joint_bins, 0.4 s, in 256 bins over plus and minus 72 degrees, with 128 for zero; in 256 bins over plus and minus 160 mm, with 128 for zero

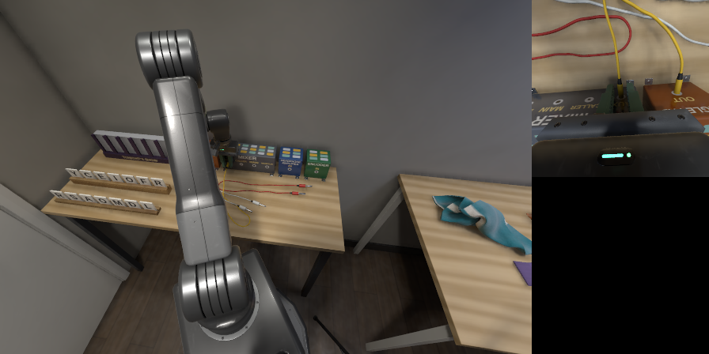R joints 11 53 81 0 46 22, 577 -172 50, 0 0 -100, 56 83 0, 21. Torso joints 462. Camera -97 -35 721, 60 -29 -75, -43 -90 0

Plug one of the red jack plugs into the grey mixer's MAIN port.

130 122 132 128 130 132 49 128
